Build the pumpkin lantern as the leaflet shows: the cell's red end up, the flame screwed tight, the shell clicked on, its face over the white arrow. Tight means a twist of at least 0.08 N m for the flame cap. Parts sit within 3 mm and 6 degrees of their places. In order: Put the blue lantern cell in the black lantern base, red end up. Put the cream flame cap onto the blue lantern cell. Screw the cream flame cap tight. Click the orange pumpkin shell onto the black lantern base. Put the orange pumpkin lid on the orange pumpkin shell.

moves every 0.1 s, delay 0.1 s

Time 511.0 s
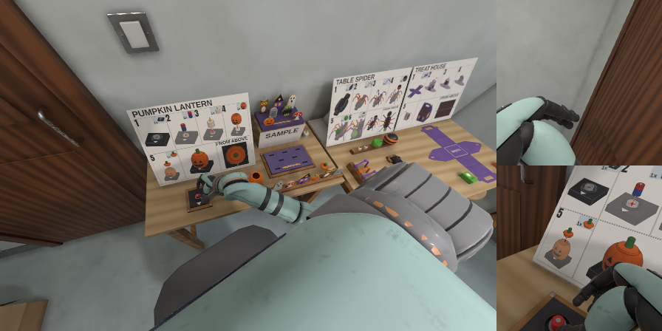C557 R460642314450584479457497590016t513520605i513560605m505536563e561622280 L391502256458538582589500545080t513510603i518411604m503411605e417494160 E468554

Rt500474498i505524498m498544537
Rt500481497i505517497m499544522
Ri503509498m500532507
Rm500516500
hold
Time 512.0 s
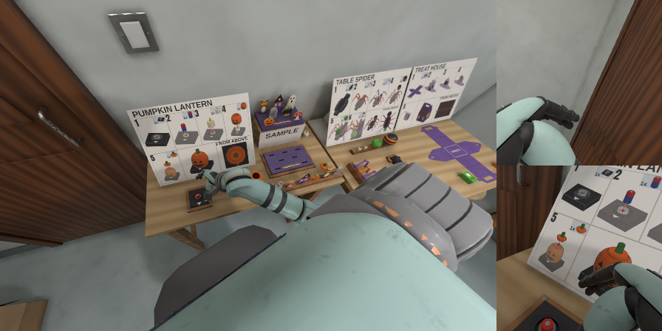C557 R464637316451585480458497591081t513491604i518587605m503587605e563621282 L390502256458538582589500545080t513510603i518411604m503411605e418494160 E468554

R538479518502503495500t500503501
R543482520501503495500t500505501i500497501m500499500
R545485521501504495500t500502500i500499500
R545487521502504495500t500503501i500498500m500498500
R546488521502503495500t500501500i500501500m500498500
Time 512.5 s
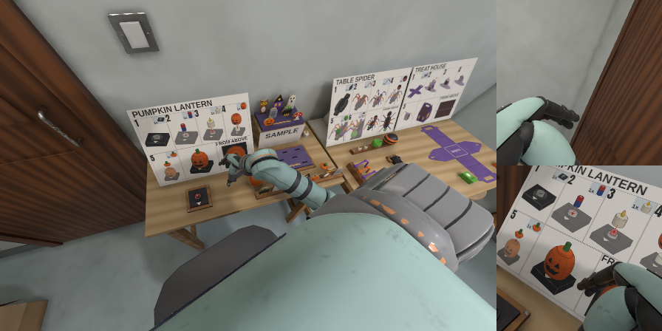C557 R486627327458589486464498593077t513495605i518583606m503586605e575617285 L390502256458538582589500545080t513510603i518411604m503411605e417494160 E468554

R546488521502503495500t500503500i500501499m500495500e537478507
R545489521501503495500
R545489521501504495500t500503499i500501499m500495500
R545489521501504495500
R545489522502503495500t500503500i500500498m500497500
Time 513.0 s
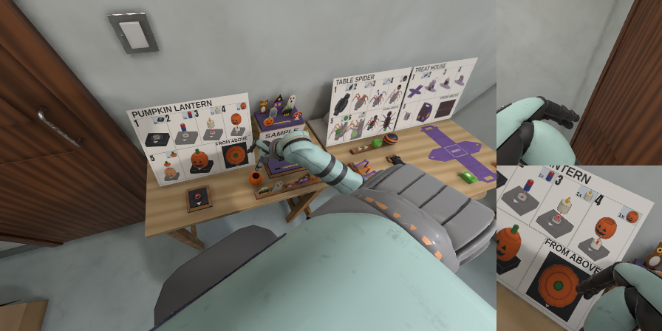C557 R511621338465593491470498595068t513499605i517579607m503580605e595605287 L390502256458538582589500545080t513510603i518411604m503411605e417494160 E468554

R544490523502503495500i500504499m500499500
R543490523501503495500t500505501m500498500
R543490524501503495500t500502500i500501499m500497500e519477497
R543490525501502495500t500503500i500494499m500496500e516480496
R542491527501502494500t500499500i500496500m500499500
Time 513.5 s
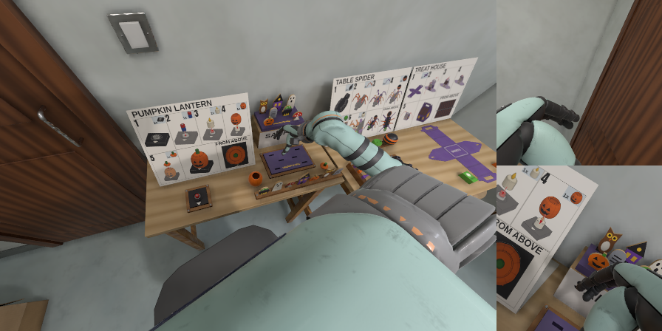C557 R536616352473596494474499597063t513503605i517581606m503576605e609590286 L390502256458538582589500545080t513510603i518411604m503411605e417494160 E468554

R540492528502502494500t500504500i500501500m500498500
R539494530502501495500t500501500i500499500m500498500
R538496532501501495500t500503499i500495499m500496500
R537499534501501494500t500499500i500501500m500499500e500493510
R534502535501501494500t500504500i500501500m500498500e496498513
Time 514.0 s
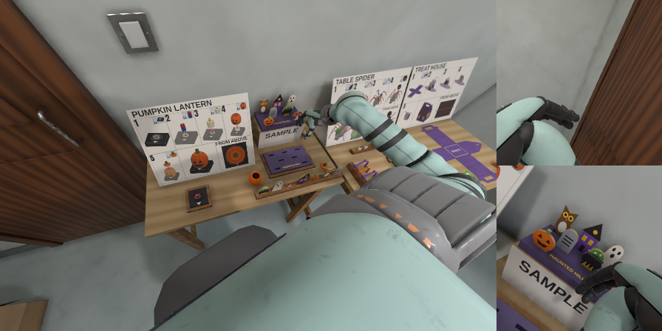C557 R558614369482598496476499597055t513506604i517576605m503572605e614580288 L390502256458538582589500545080t513510603i518411604m503411605e417494160 E468554

R531507537502501495500t500502500i500497500m500498500
R527513538502501495500t500504500i500492500m500495500
R522520536501502494500t500501500i500501500m500499500
R518526534501502494500t500505500i501500500m500498500
R513531528502501495500t500503500i500497500m500497500
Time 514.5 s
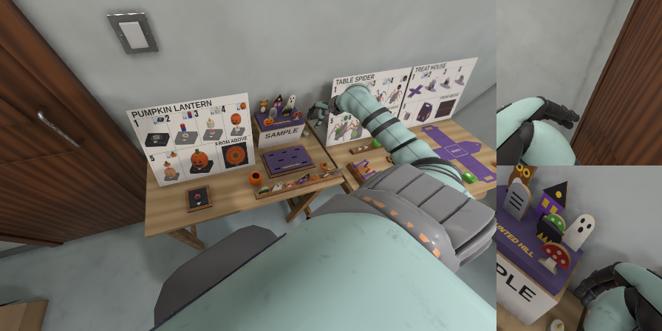C557 R574622389491600498478500598051t513509605i517575606m503569605e610581298 L390502256458538582589500545080t513510603i518411604m503411605e417494160 E468554

R508534522502501495500t500503500i500492500
R503533515502501495500i500500499m500499500
R500528508501500496500t500504500i500501500m500498500
R499522503501500497500t500501500i500496500m500499500
R499515501t500502500i500496500
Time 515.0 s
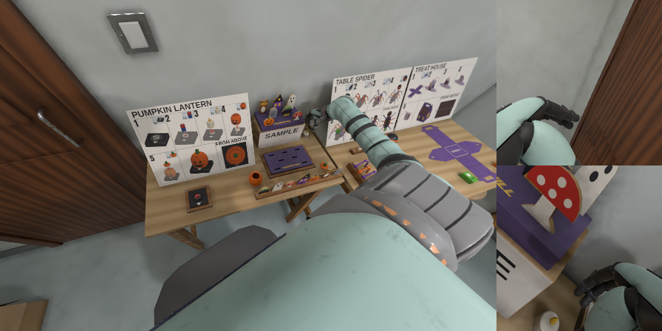C557 R578639399498600499479501598043t513514605i518572605m503566605e600588305 L390502256458538582589500545080t513510603i518411604m503411605e417494159 E468554

R499506500t500503500i500496500m500498500
R499501499t500499500i500498500m501500500
R499499499500500499500m500501500
Rm500501500
hold
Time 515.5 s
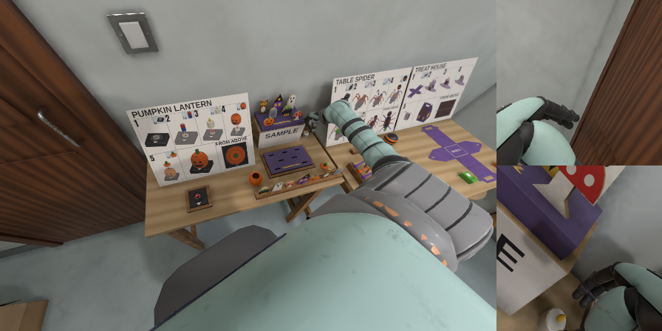C557 R578643399500600500479500598040t513514605i518566605m504566605e598590306 L390502256458538582589500545080t513510603i518411604m503411605e417494160 E468554

hold
hold
hold
R499497498
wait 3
R499503500
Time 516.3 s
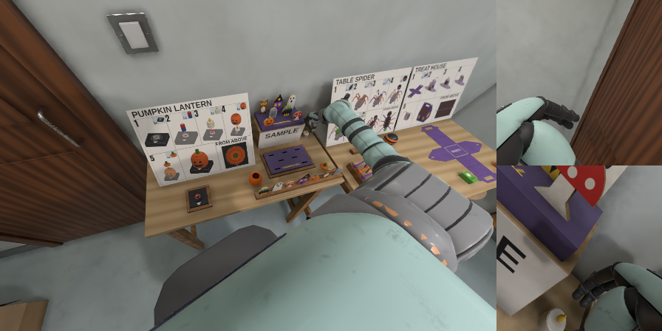C557 R578642399500600500479500598040t513513605i518566605m504566605e598590305 L390502256458538582589500545080t513510603i518411604m503411605e417494160 E468554

R498507501501501500500
R498510501
R498513500
R499513500
R500510499
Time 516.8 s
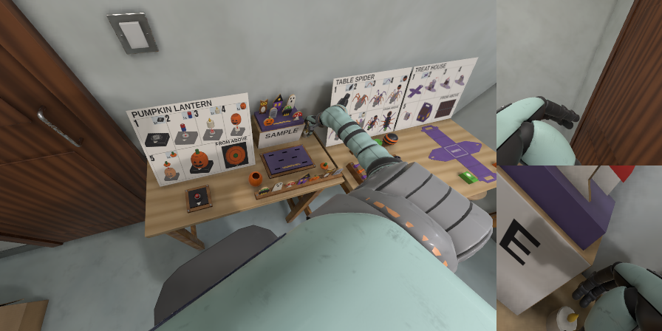C557 R577648399500600500480500598040t513513605i518566605m504566605e596592306 L390502256458538582589500545080t513510603i518411604m503411605e417494160 E468554

R500504499
R499500499
hold
Rt500503500i500497500m500497500
Rt500505500i500495500m500495500
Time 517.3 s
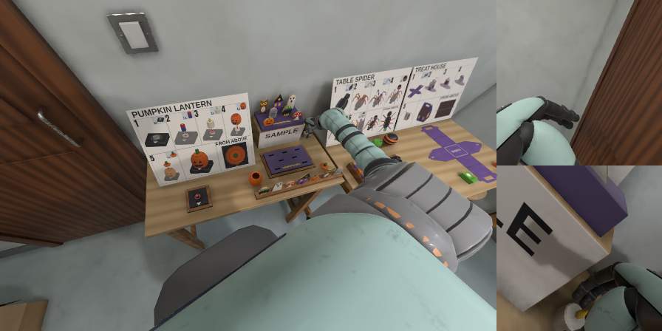C557 R577651399500600500480500598040t513513605i518566605m504566605e595593306 L390502256458538582589500545080t513510603i518411604m503411605e417494160 E468554

Ri500495500m500495500
Rt500505500i500495500m500495500
Rt500504500i500495500m500495500
Rt500504500i500495500m500495500
Rt500505500i500494500m500495500
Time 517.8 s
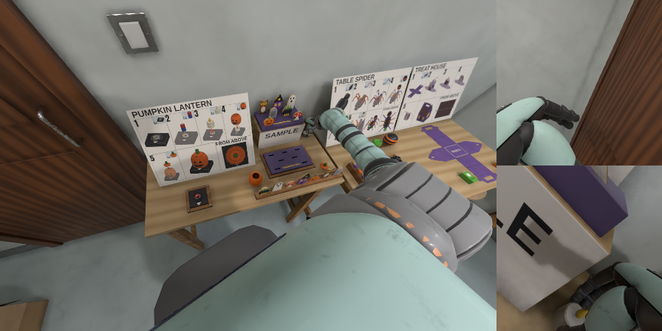C557 R577651399500600500480500598026t513519605i518558605m504558605e595593306 L390502256458538582589500545080t513510603i518411604m503411605e417494160 E468554

Rt499500500i500494500m500500499
Rt500504499i500498499m500499499
Rt500511497i500495498m500497499
Rt501515496i500494498m500496499
Rt501511497i500494498
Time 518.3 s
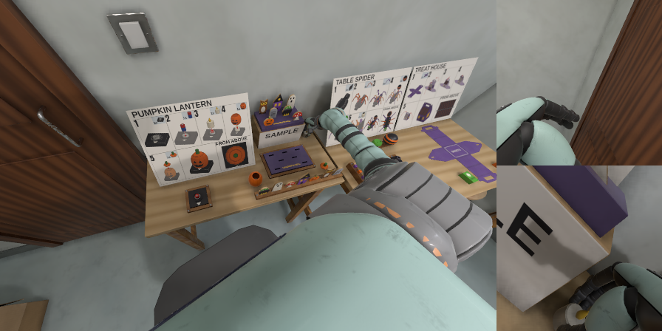C557 R577651399500600500480500598023t513521604i518555605m504557605e595593306 L390502256458538582589500545080t513510603i518411604m503411605e417494160 E468554

R500497500t501511497i499493498m500495498
R500493500
R500489499
R500485499
R500482499
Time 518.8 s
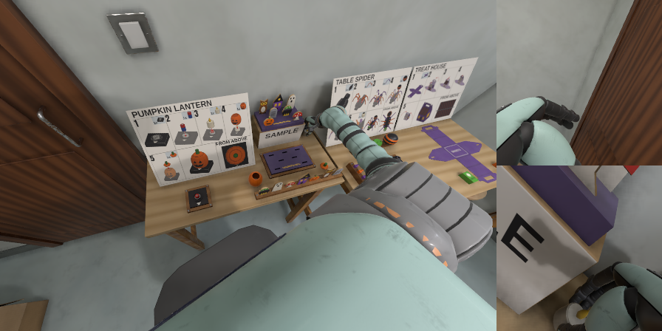C557 R577648399500600500480500598022t513521604i517555605m503557605e596593306 L390502256458538582589500545080t513510603i518411604m503411605e417494159 E468554

R500483499
R500487499
R500492499
hold
hold
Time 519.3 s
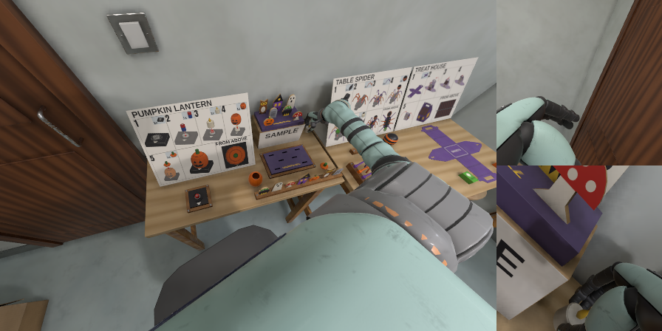C557 R577642399500600500480500598022t513521604i517555605m503557605e598590306 L390502256458538582589500545080t513510603i518411604m503411605e417494160 E468554

hold
R499486497499497502500e504497498
R499473493499493505500
R499466485498491507500t500512497
R498461478498489508500t501513497i500492498m500495499
R494463470497488508500t501515496i500491497m500494498
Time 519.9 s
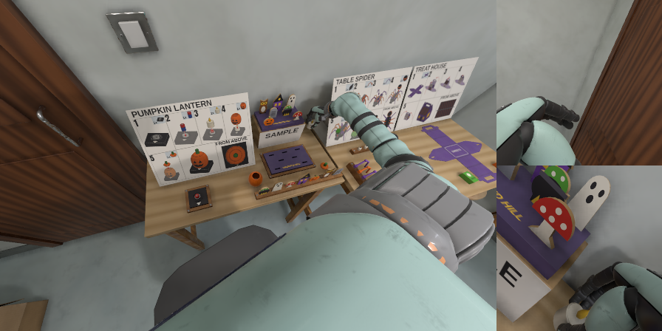C557 R577631395492600498470500595022t513521604i517555605m503557605e603586303 L391502256458538582589500545080t513510603i518411604m503411605e417494159 E468554

R489468464496487509500t501516496i500490497
R483475460496487509500m501494498
R477482459495487509500
R472489460494487509500
R467494461494486508500e503504488
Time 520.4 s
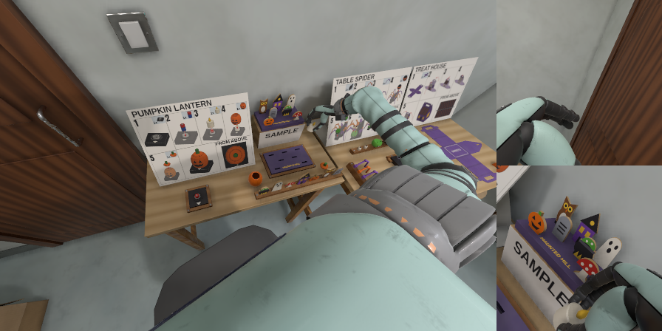C557 R567617375479597488448499585022t513522604i518555605m504556605e612579293 L390502256458538582589500545080t513510603i518411604m503411605e417494160 E468554

R463498464494486508500e499507493
R460501467493487508500e497507498
R458503470493487507500e494508503
R457504472494487506500
R455505474496487505500
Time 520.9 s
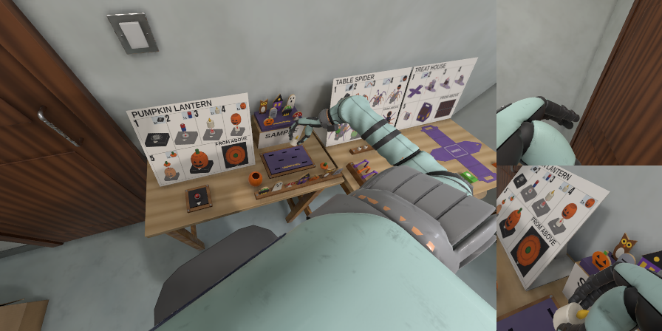C557 R546618356471592472429499570022t513522604i518555605m504556605e612583290 L390502256458538582589500545080t513510603i518411604m503411605e417494160 E468554

R453505475497486503500
R452505476499486501500
R452506478501486500500e481515517
R452506478503486499500e477518518
R451506478505486498500
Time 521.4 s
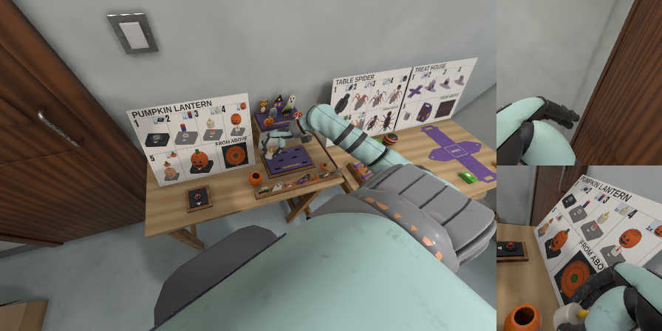C557 R521622343478591464413499549022t513522604i518555605m504556605e605589298 L390502256458538582589500545080t513510603i518411604m503411605e417494160 E468554

R451505478507485498500
R451505478509485498500
R451505477510486498500e464518517
R451505477510486498500e460519514
R452506477510485499500e458517513
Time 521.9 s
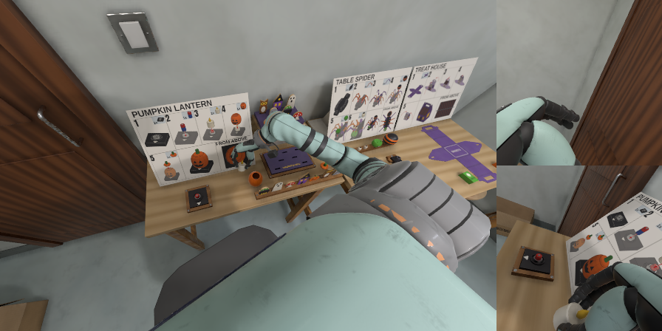C557 R495626331492596474403498523022t513522604i518555605m504557605e589597309 L390502256458538582589500545080t513510603i518411604m503411605e417494160 E468554

R453506477510485500500e458516510
R454507476510486500500e457515507
R455508475510486500500e457513503
R458510475510486501500e459512499
R462512477509487502500e464511495
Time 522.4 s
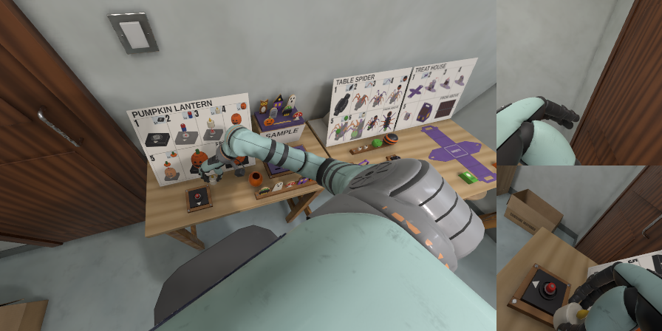C557 R470631319498600491400498495022t513522604i518555605m504557605e565606314 L390502256458538582589500545080t513510603i518411604m503411605e417494160 E468554

R470515480508489502500e472510493
R479516484507490502500e480508492
R487514489505493502500e489506492
R494510494503496501500e494504494
R499506497t501513497i499493498
